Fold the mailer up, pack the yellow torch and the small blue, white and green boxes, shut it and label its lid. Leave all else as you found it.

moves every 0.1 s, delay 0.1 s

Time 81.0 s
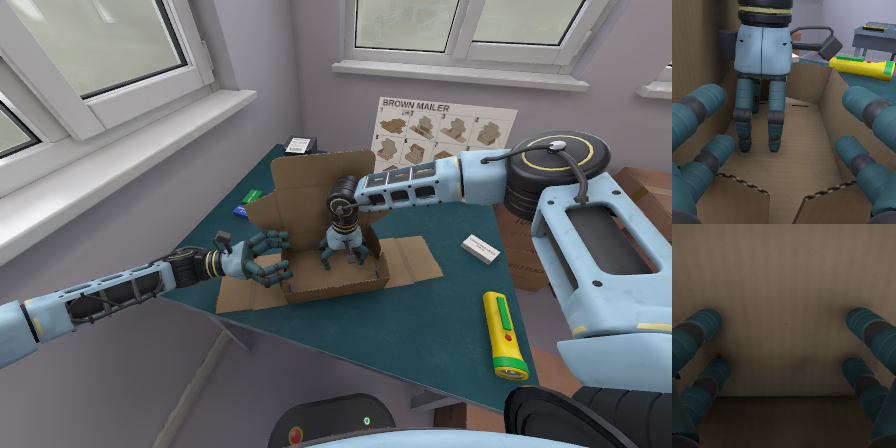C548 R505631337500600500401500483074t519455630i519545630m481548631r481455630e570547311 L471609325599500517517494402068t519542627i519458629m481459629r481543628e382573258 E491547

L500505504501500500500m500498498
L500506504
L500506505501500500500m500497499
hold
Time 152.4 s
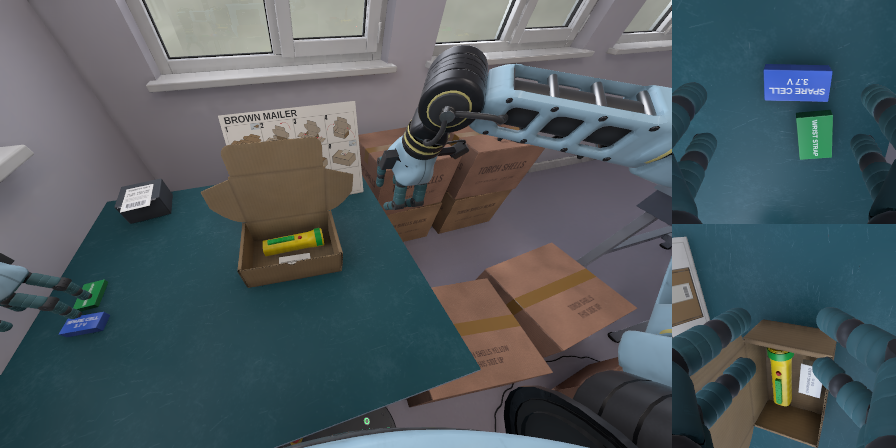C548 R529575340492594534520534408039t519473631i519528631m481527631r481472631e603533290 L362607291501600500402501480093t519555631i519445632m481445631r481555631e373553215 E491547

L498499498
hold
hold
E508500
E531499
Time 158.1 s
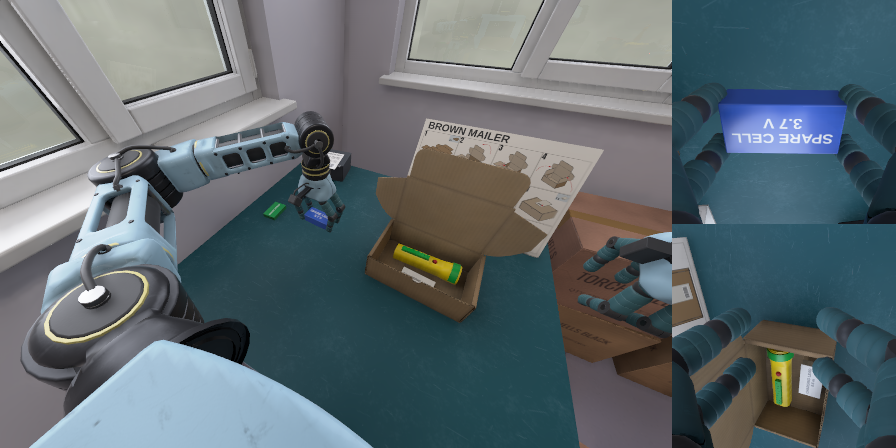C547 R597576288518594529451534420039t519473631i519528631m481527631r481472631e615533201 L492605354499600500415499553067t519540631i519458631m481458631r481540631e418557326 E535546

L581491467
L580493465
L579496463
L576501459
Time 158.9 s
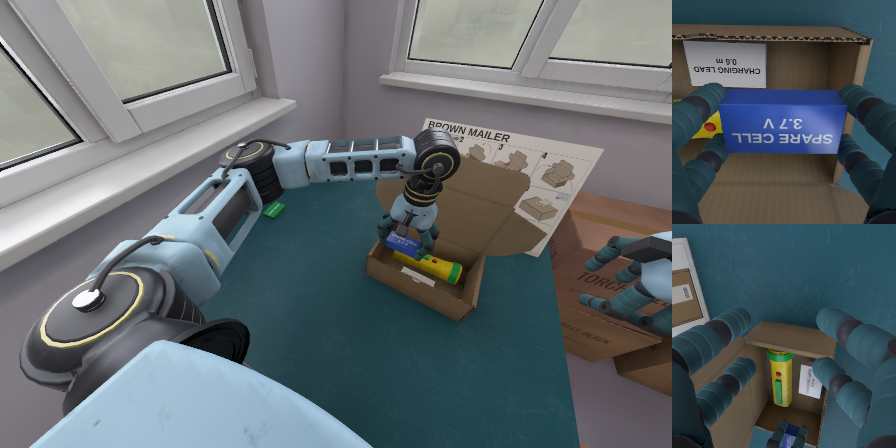C547 R596575288518594529451534420039t519473631i519528631m481527631r481472631e615533201 L541604330499600500415499553067t519540631i519458631m481458631r481540631e463558335 E535546

L527505480
hold
hold
L499500499
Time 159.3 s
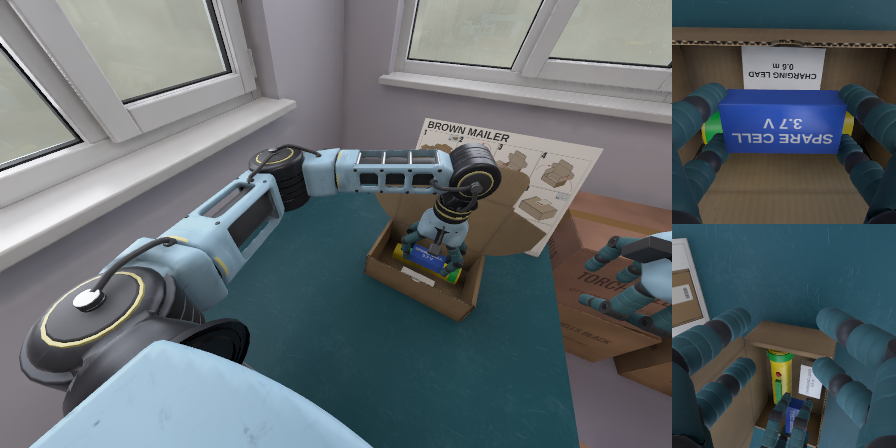C547 R596576288518594529451534420039t519473631i519528631m481527631r481472631e615533201 L550605323499600500415499553067t519540631i519458631m481458631r481540631e475559332 E535546

hold
L499508500
L499524500
L498539501
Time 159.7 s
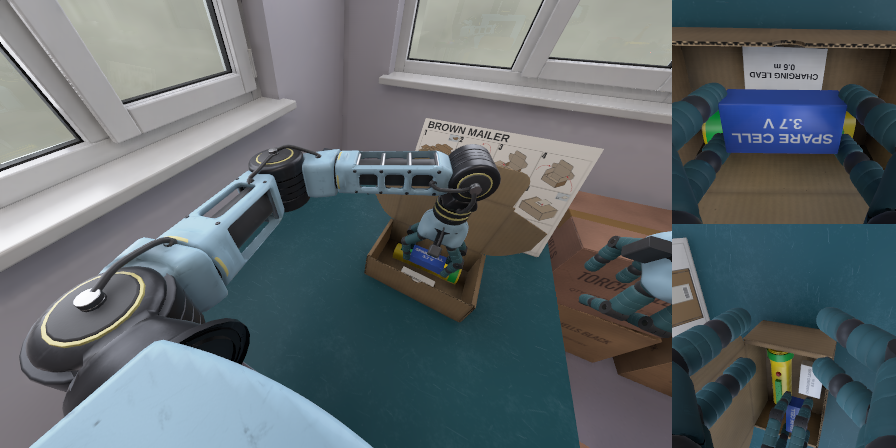C547 R596576288518594529451534420039t519473631i519528631m481527631r481472631e615533201 L551607323500600500415500553067t519540631i519458631m481458631r481540631e475559332 E535546

L498548500
L498545501
L498537500
L498526499
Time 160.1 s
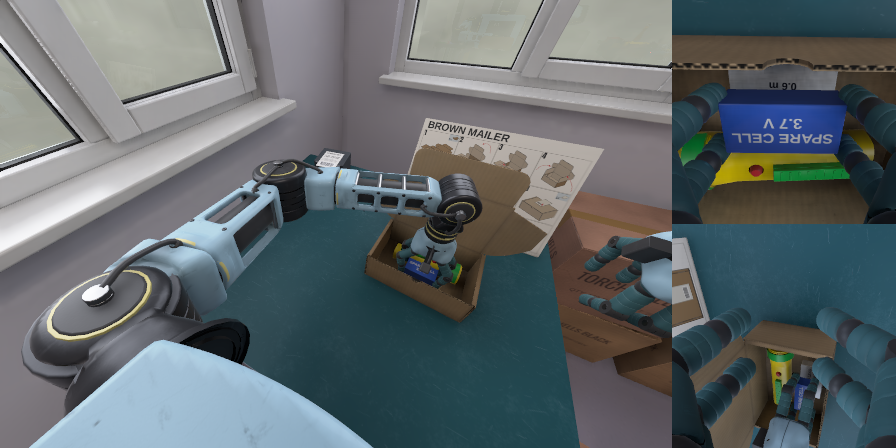C547 R596576288518594529451534420039t519473631i519528631m481527631r481472631e615533201 L551621323500600500415500553067t519540631i519458631m481458631r481540631e474565331 E535546

L499514499
hold
hold
hold
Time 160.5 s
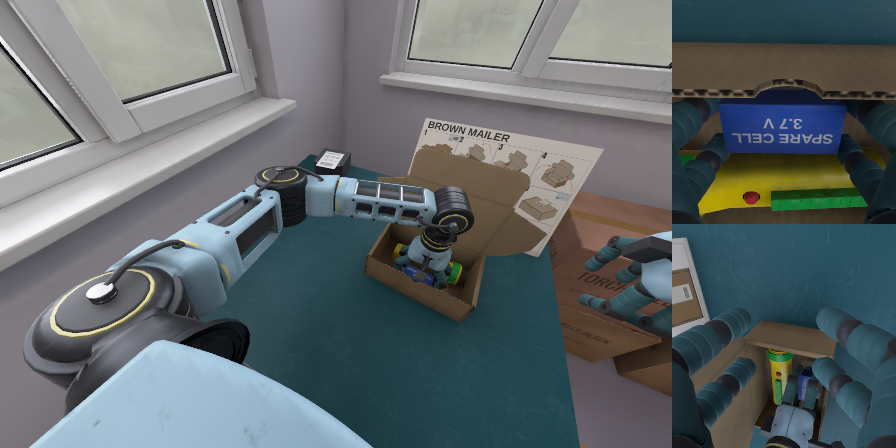C547 R596576288518594529451534420039t519473631i519528631m481527631r481472631e615533201 L550626323500600500415500553067t519540631i519458631m481458631r481540631e474568331 E535546

hold
hold
hold
L498499500
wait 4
L499499500t500493500i500510500m500510500r500491500
L499497500t500501500i500501500m500501500r500501500
L499490500t500502500i500498500m500498500r500502500
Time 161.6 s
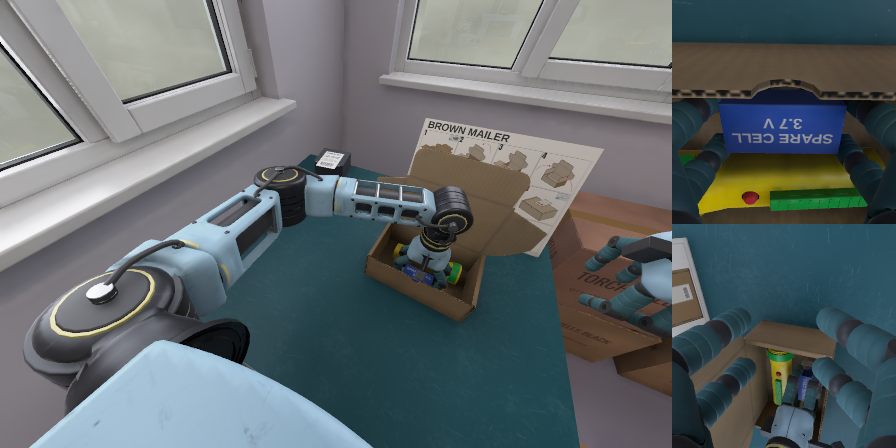C547 R596576288518594529451534420039t519473631i519528631m481527631r481472631e615533201 L550626323500600500415500553067t519541631i519457631m481457631r481541631e474568331 E535546

L499480500t500504500i500496500m500496500r500504500
L499464500t500508500i500492500m500493500r500507500
L499454499t500507500m500493500r500507500
L499461499t500504500i500497500m500497500r500504500
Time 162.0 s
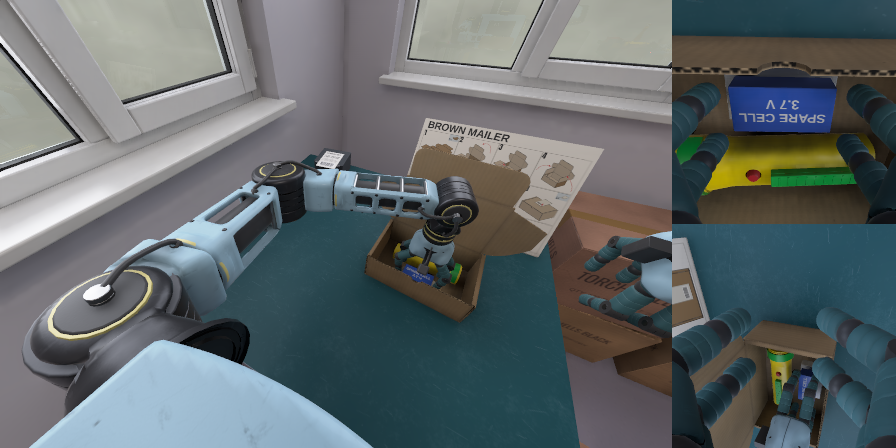C547 R596576288518594529451534420039t519473631i519528631m481527631r481472631e615533201 L550619324500600500415500553080t519547631i519452632m481452632r481546631e474566331 E535546

L499476499
Li500501500
hold
hold
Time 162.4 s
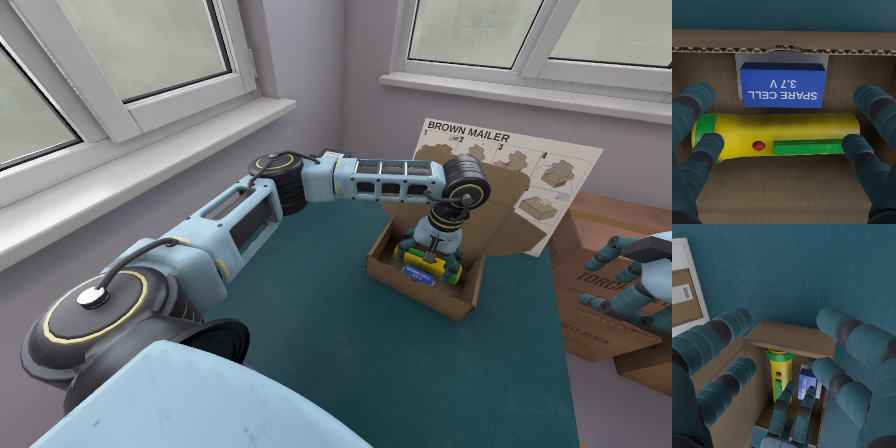C547 R597576288518594529451534420039t519473631i519528631m481527631r481472631e615533201 L550611324500600500415500553083t519550631i519450631m481450631r481549631e474562332 E535546

hold
L488487507500504500500t500504500i500496500m500495500r500505500
L475476515500510500500
L458472527500517500500
L444477536500522500500
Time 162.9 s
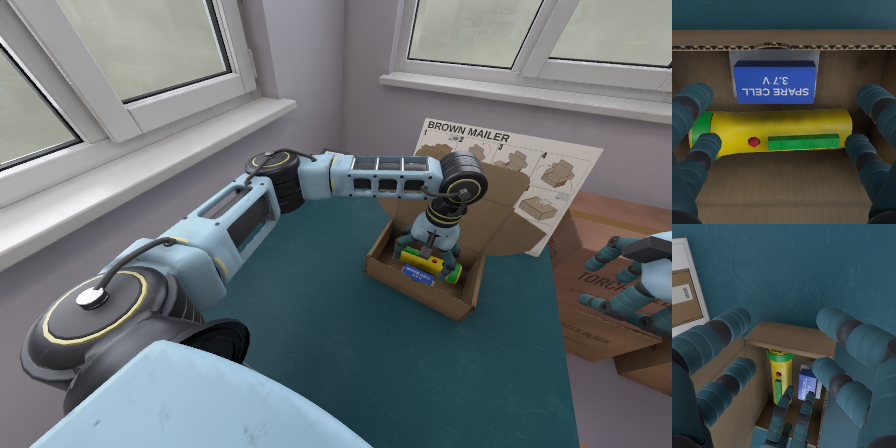C547 R596576288518594530451534420039t519473631i519528631m481527631r481472631e615533201 L546607326500600500418500558089t519553631i519448632m481447632r481552632e468560334 E535546

L435485542500526500500t500501500
L432491545500528501500
L431498545500528501500
L430503545500528501500
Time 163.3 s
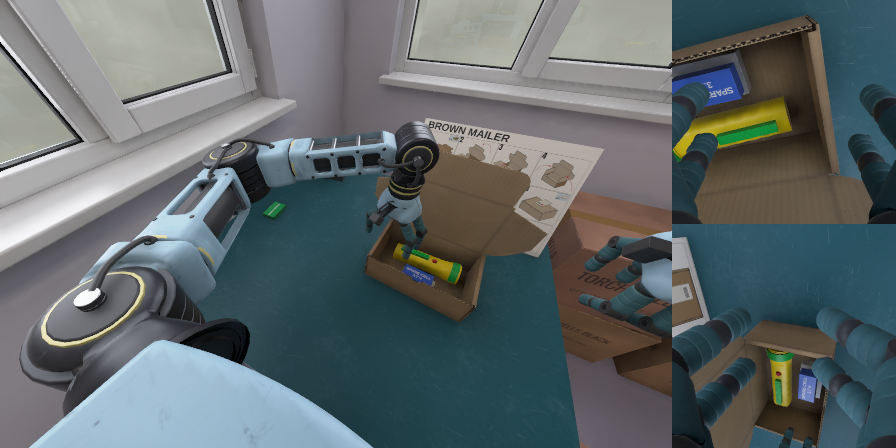C547 R597575288518594530451534420039t519473631i519528631m481527631r481472631e615533201 L530602338501600500434500575091t519554631i519447632m481446632r481553632e453559335 E535546

L430508544500528501500e441499489
L430511544500528501500e445498486
L430512544500528501500e451497484
L430513544501528501500
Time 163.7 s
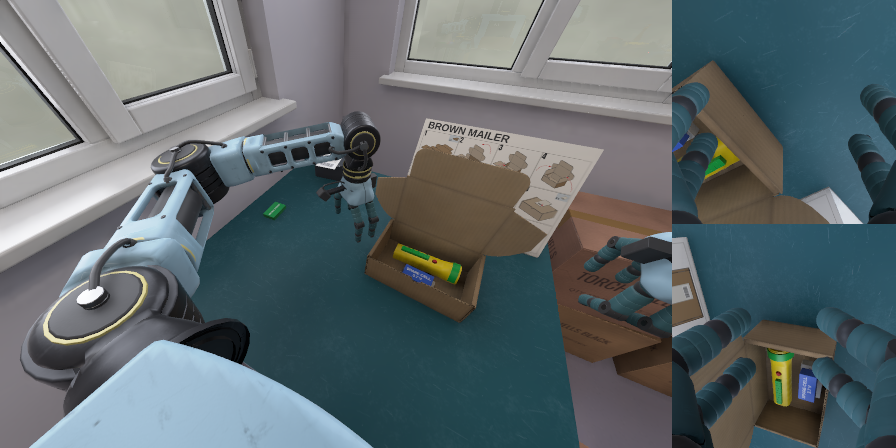C547 R597576288518594530451534420039t519473631i519528631m481527631r481472631e615533201 L508604352501600500460501592091t519554631i519447632m481446632r481553632e434559333 E535546

L430512544501528501500
L430512544501528501500
L431512544501528501500
L431513544501528501500
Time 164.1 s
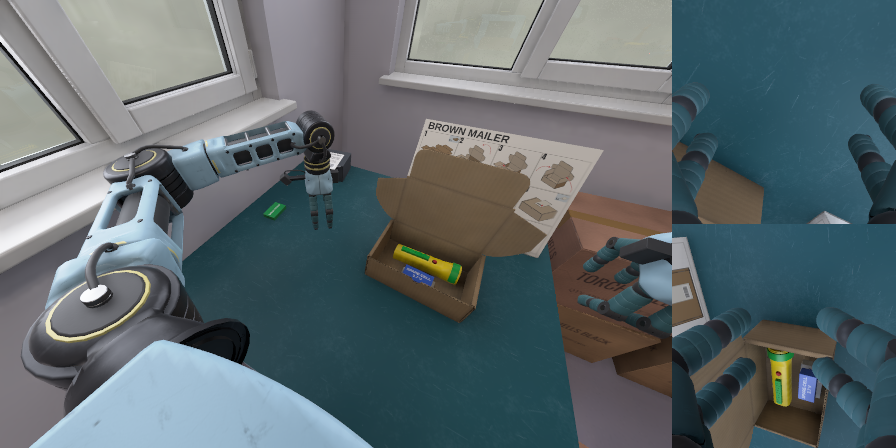C547 R597576288518594529451534420039t519473631i519528631m481527631r481472631e615533201 L486609367501600500491500600091t519554631i519447632m481446632r481553632e420559327 E535546

L431513544501528501500
L431512545501528501500
L431512544501528501500
L434511542501527501500
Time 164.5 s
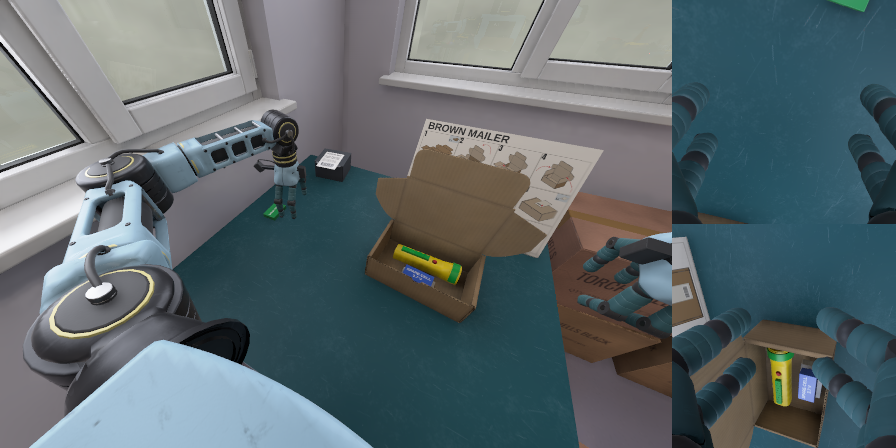C547 R597576288518594529451534420039t519473631i519528631m481527631r481472631e615533201 L465613381501600499522501598091t519554631i519447632m481446632r481553632e414559323 E535546

L452508530501520501500
L472504516
hold
hold
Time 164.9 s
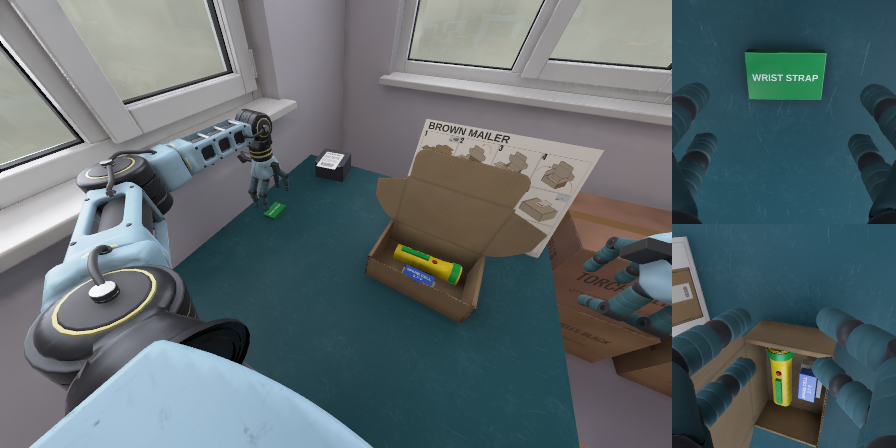C547 R597576288518594529451534420039t519473631i519528631m481527631r481472631e615533201 L448616392500600499545501589091t519554631i519447632m481446632r481553632e415559323 E535546

L500499500501500500500
hold
hold
hold
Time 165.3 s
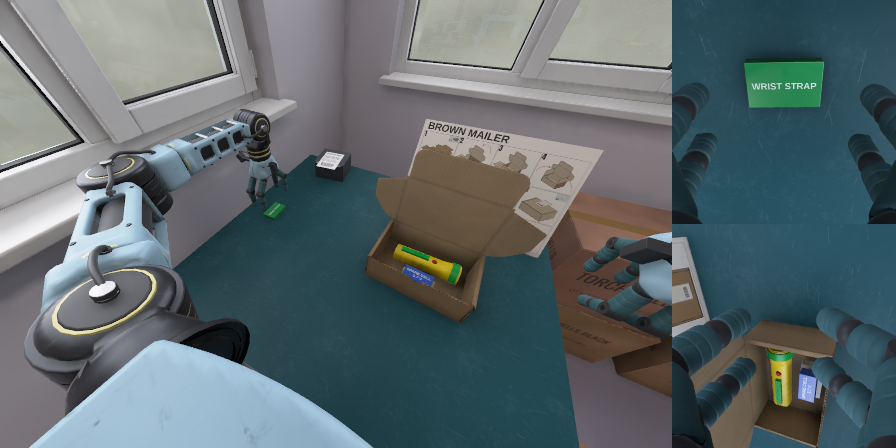C547 R597576288518594529451534420039t519473631i519528631m481527631r481472631e615533201 L447616393500600500545500589091t519554631i519447632m481446632r481553632e414559323 E535546

hold
L501499498
L502499498
hold
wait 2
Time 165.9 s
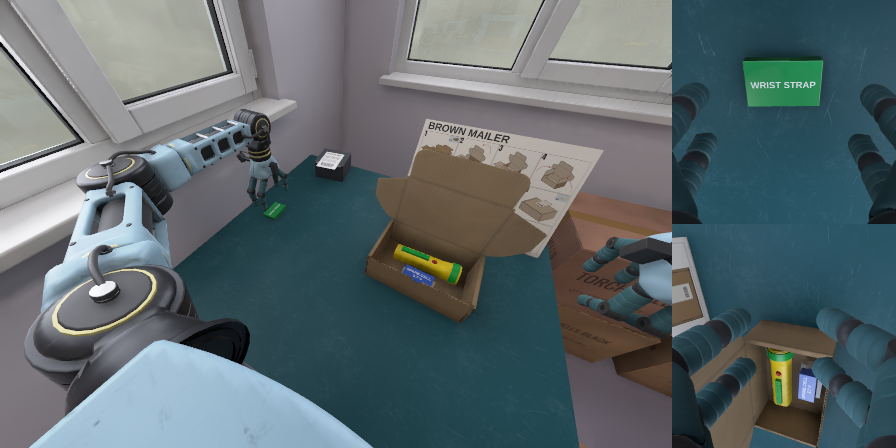C547 R597576288518594529451534420039t519473631i519528631m481527631r481472631e615533201 L447616392500600500545500589091t519554631i519447632m481446632r481553632e414559323 E535546

hold
L499518499500498500500
L498537499500497500500
L498547498
L499543498
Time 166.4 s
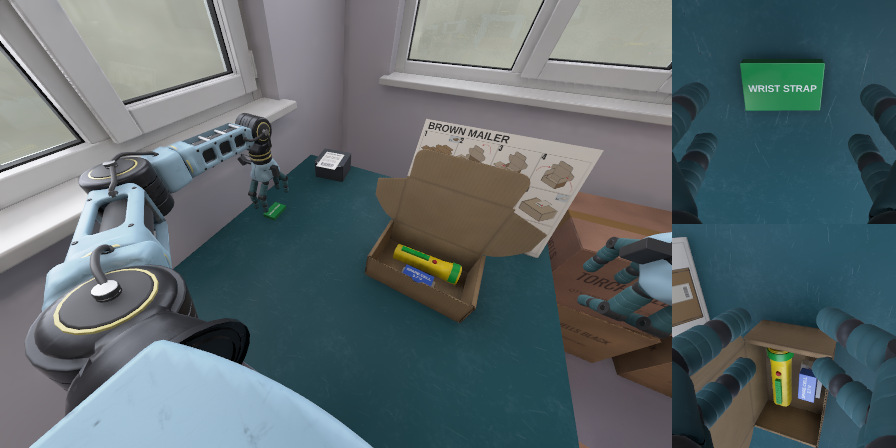C547 R597576288518594529451534420039t519473631i519528631m481527631r481472631e615533201 L447621393500600500544500590091t519554631i519447632m481446632r481553632e415560323 E535546

L499528498
L500514498501500500500
hold
hold
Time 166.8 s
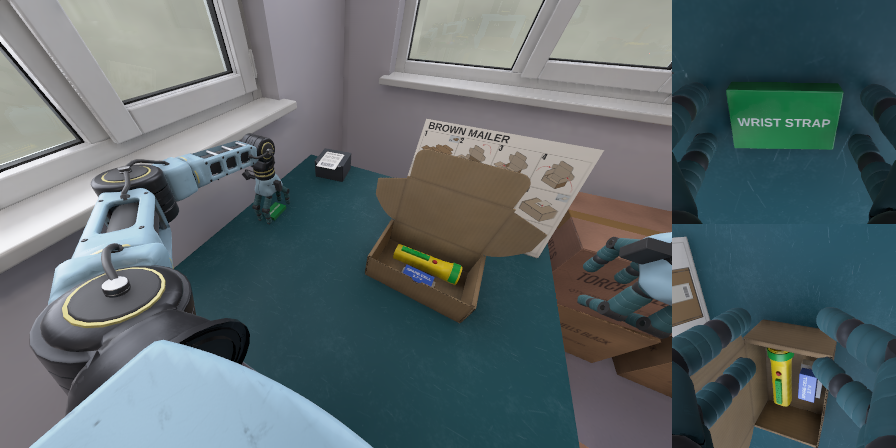C547 R597576288518594529451534420039t519473631i519528631m481527631r481472631e615533201 L447632392500600499543500590091t519554631i519447631m481446632r481553632e416563323 E535546

hold
Lt500494500i500505500m500505500r500495500
L500498499t500488500i500511500m500511500r500489500
Lt500488500
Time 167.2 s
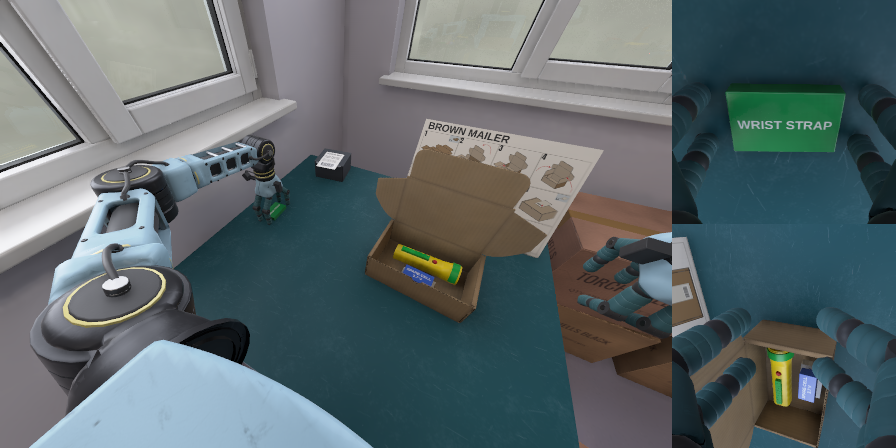C547 R597576288518594529451534420039t519473631i519528631m481527631r481472631e615533201 L447632392500600500543500590086t519551631i519449632m481448632r481551632e416563323 E535546

L500499499t500488500i500510500m500510500r500490500
Lt500490500i500511499m500511499r500490499
Lt500499500i500500499m500505500r500495500
Lt500496500i500507500m500506500r500495500
Lt500490499i500516499m500514499r500487499
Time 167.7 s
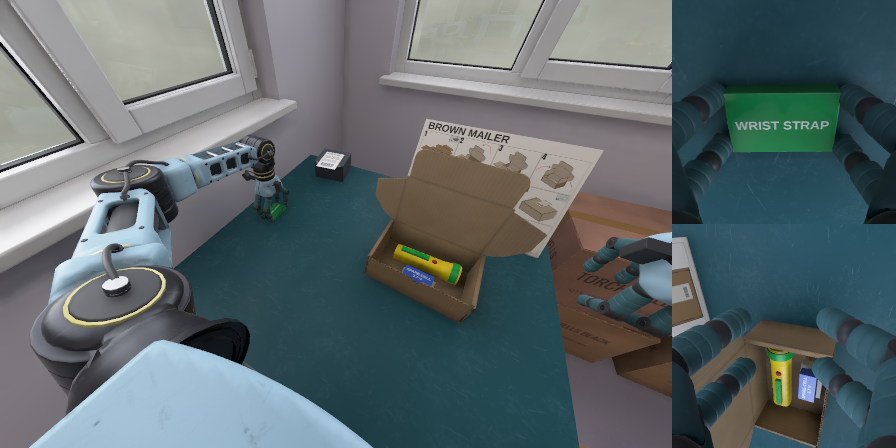C547 R597576288518594529451534420039t519473631i519528631m481527631r481472631e615533201 L447632392500600500543500590067t519540631i519457631m481458631r481541631e416563323 E535546

Lt500486498i500522498m500520498r500481498
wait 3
L500487499
L501475499
L505460496500502500500
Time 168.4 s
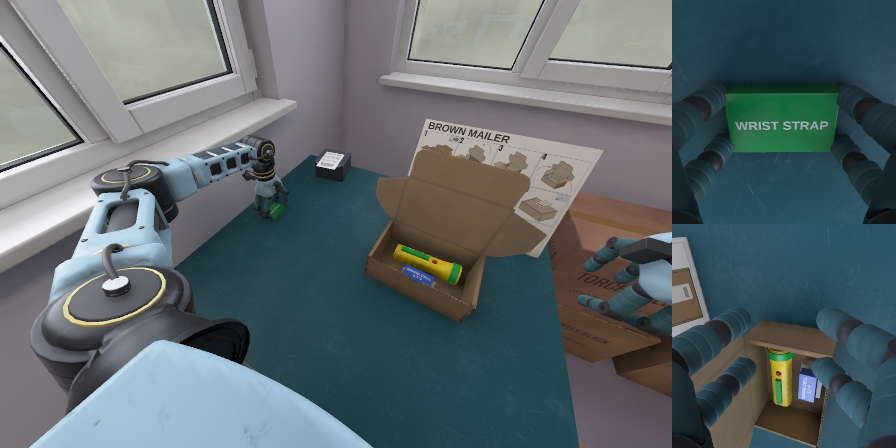C547 R597576288518594529451534420039t519473631i519528631m481527631r481472631e615533201 L447632392500600500543500590064t519538631i519459631m481459631r481539631e416563323 E535546

L511455491500505500500
L528459480500513500500
L545468469500521500500e499492501
L560477460500528500500e503493503
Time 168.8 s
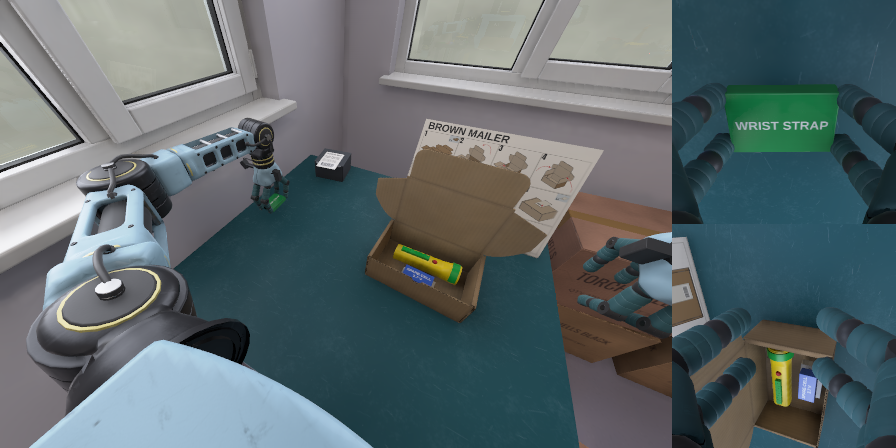C547 R597576288518594529451534420039t519473631i519528631m481527631r481472631e615533201 L452618389500600501550499587064t519538631i519459631m481459631r481539631e413560322 E535546

L568481455499531500500
L571484452499533500500
L572484451499533500500
L572485450499534500500
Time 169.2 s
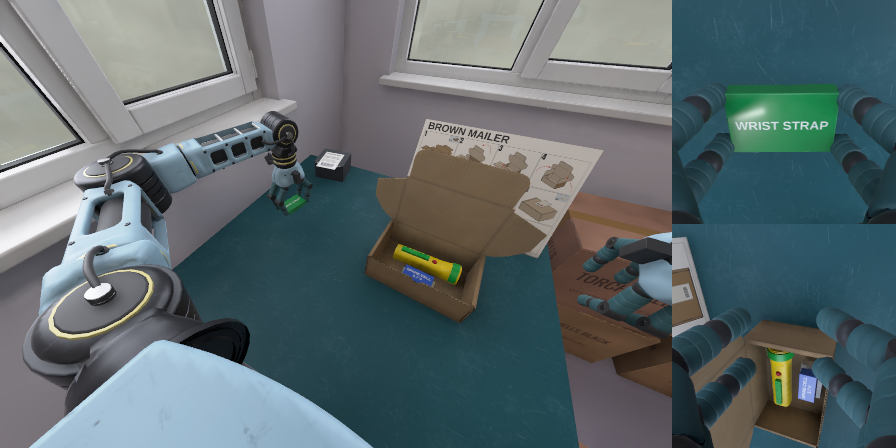C547 R597576288518594529451534420039t519473631i519528631m481527631r481472631e615533201 L470613378500600501572500569064t519538631i519459631m481459631r481539631e415558324 E535546

L573485450499534500500
L573485450499534499500
L573485450499534499500e546499520
L572485451499534499500e552497519
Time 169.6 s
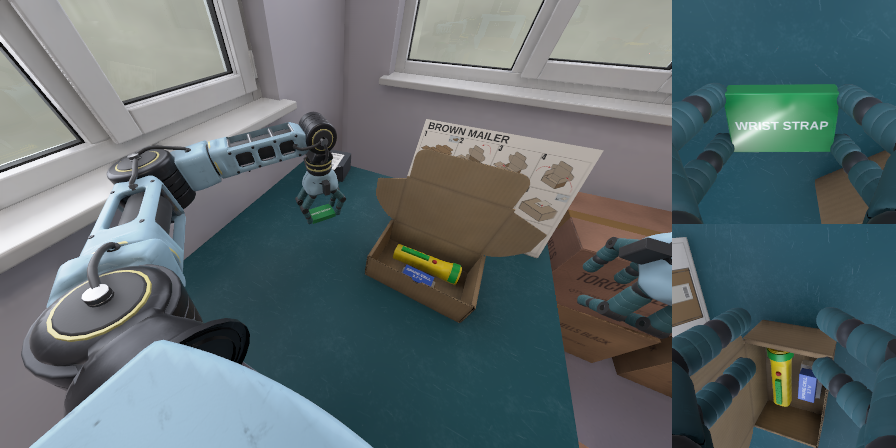C547 R597576288518594529451534420039t519473631i519528631m481527631r481472631e615533201 L495607361500600501594500534064t519538631i519459631m481459631r481539631e427559330 E535546

L572485451500534500500
L572487451500533500500
L571491450500533500500
L571498451499533499500
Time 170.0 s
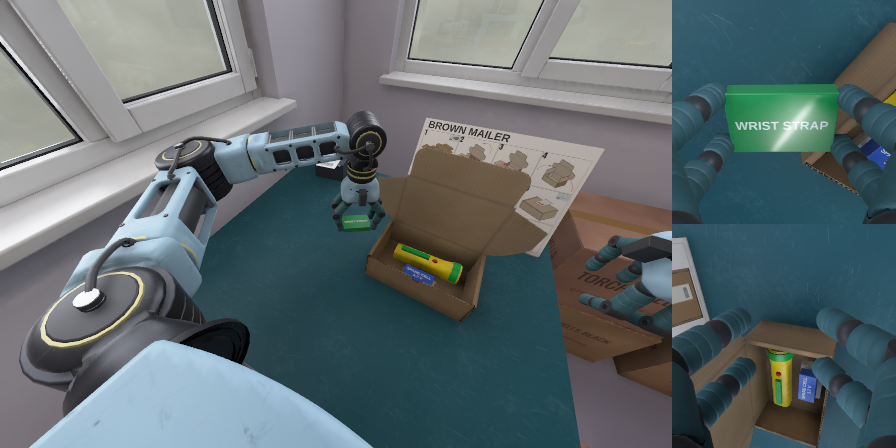C547 R597575288518594529451534420039t519473631i519528631m481527631r481472631e615533201 L518602345499600501600501497064t519538631i519459631m481459631r481539631e446557335 E535546

L571504451499533499500
L571509451499534499500
L567511452500532499500
L549509465500523499500
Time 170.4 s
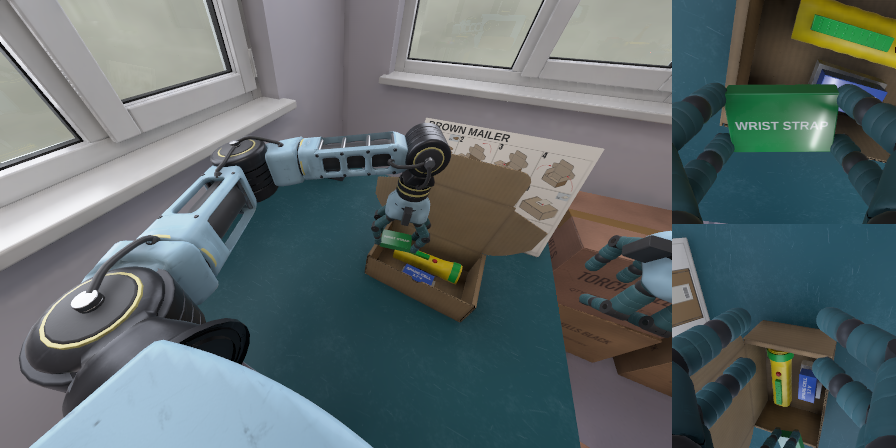C547 R597575288518594529451534420039t519473631i519528631m481527631r481472631e615533201 L541603330499600500592501461064t519538631i519459631m481459631r481539631e468558334 E535546

L527506479
L510502492500505498500
L501501498
hold
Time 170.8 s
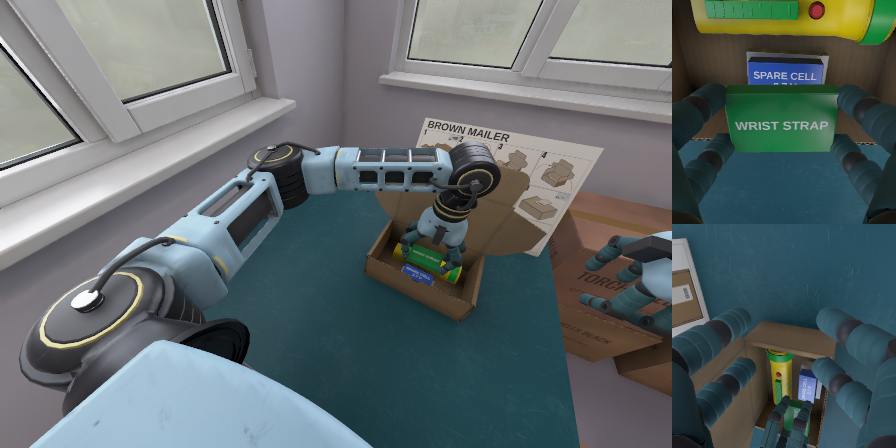C547 R596575288518594529451534420039t519473631i519528631m481527631r481472631e614533201 L550605323499600500585501448064t519538631i519459631m481459631r481539631e475558332 E535546

hold
hold
hold
L498500500
hold
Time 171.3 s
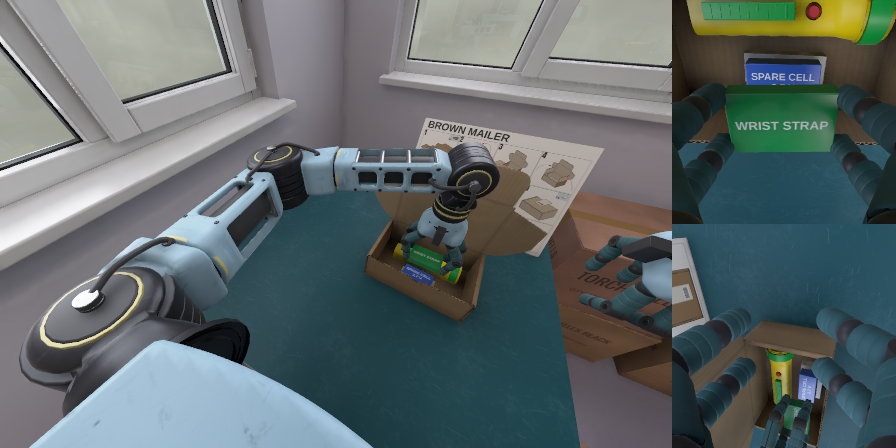C547 R596575288518594529451534420039t519473631i519528631m481527631r481472631e615533201 L551605323500600500585500447064t519538631i519459631m481459631r481539631e475558332 E535546

L498500500
hold
hold
L499512500
L499525500
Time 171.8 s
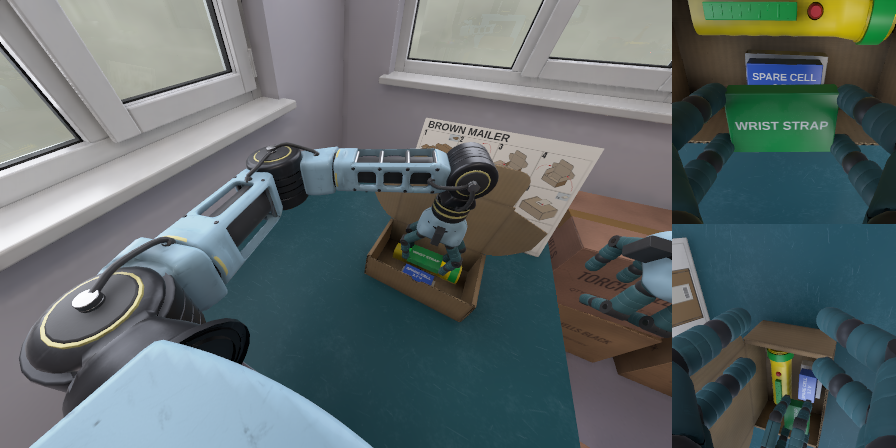C547 R596575288518594529451534420039t519473631i519528631m481527631r481472631e615533201 L550606324500600500585500447064t519538631i519459631m481459631r481539631e474559332 E535546

L499535499
L499536499
L499530499
L499523499
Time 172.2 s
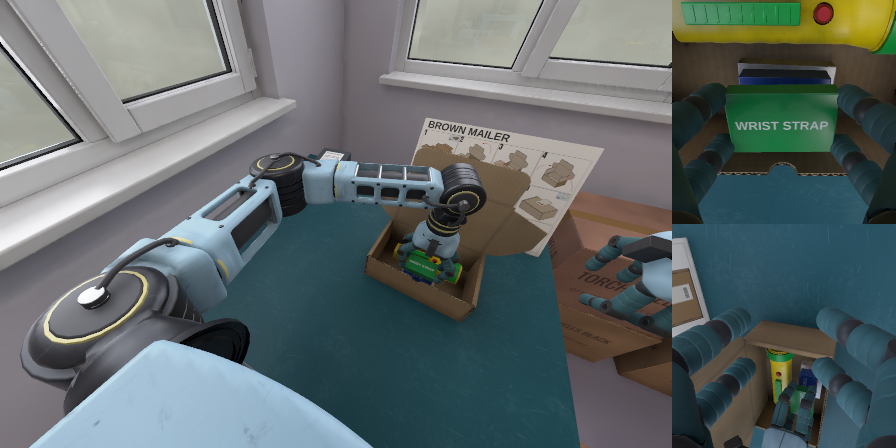C547 R596575288518594529451534420039t519473631i519528631m481527631r481472631e615533201 L550616323500600500585500447064t519538631i519459631m481459631r481539631e474562332 E535546

hold
L499507500
L499502500
hold
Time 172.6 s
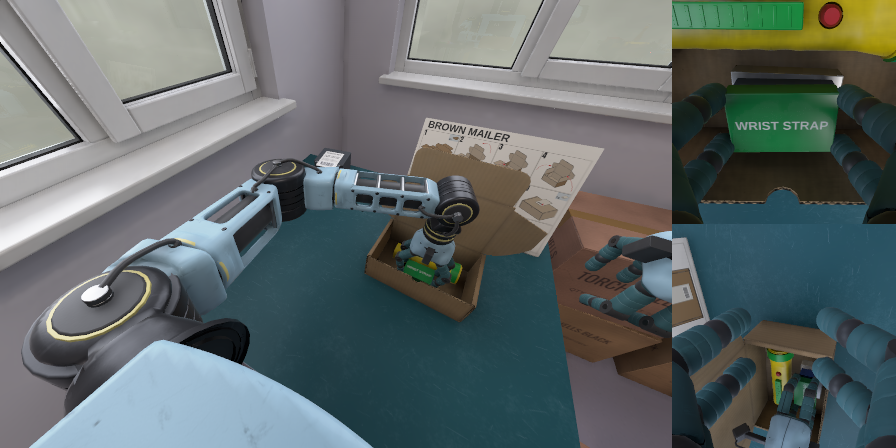C547 R596575288518594529451534420039t519473631i519528631m481527631r481472631e615533201 L550621323500600500585500447064t519538631i519459631m481459631r481539631e474565332 E535546

hold
Lt500491500i500516499m500514499r500487499
L499497499t500497500i500505500m500505500r500496500
L499490499t500501500i500499500m500499500r500501500
L499479499t500503500i500497500m500497500r500503500
L499464500t500505500i500495500m500495500r500505500
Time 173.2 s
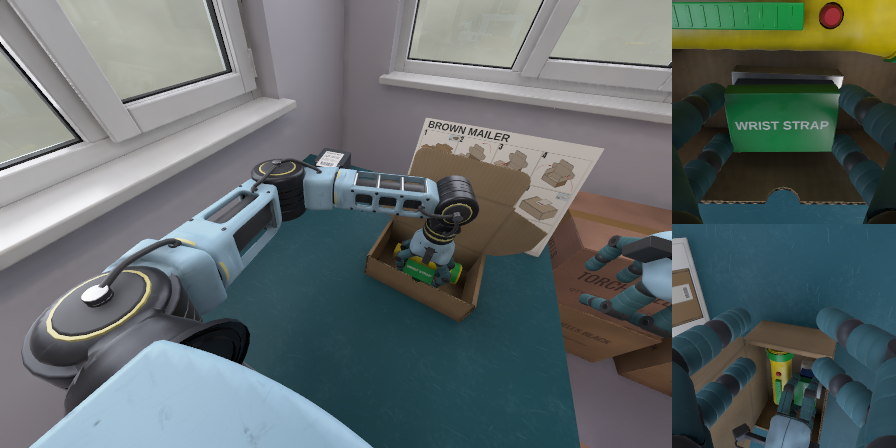C547 R596575288518594529451534420039t519473631i519528631m481527631r481472631e615533201 L550620323500600500585500447066t519540631i519457631m481458631r481540631e474565332 E535546

L499453500t500509500i500492500m500492500r500508500
L499461499t500507500i500495500m500495500r500506500
L499476499500501501500t500504500i500499500m500498500
hold
